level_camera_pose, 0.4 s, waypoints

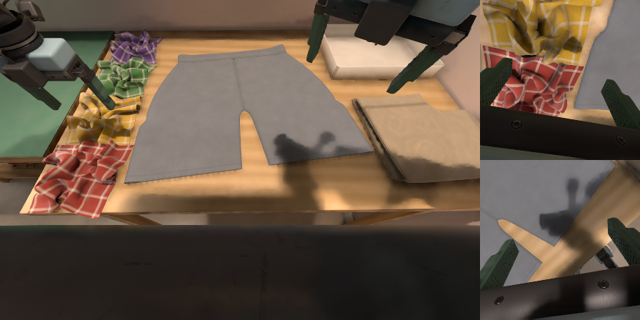R 161 166 240, 15 96 23, 83 1 -56, 110. L -342 289 293, 0 100 0, 100 0 0, 110. Base. Head 0 62. Camera 1213, 0 88 47, 100 0 0
R540541310515596523583501444110 L414572323500600500600500500110 B500500500 E500500

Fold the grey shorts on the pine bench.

B546564508
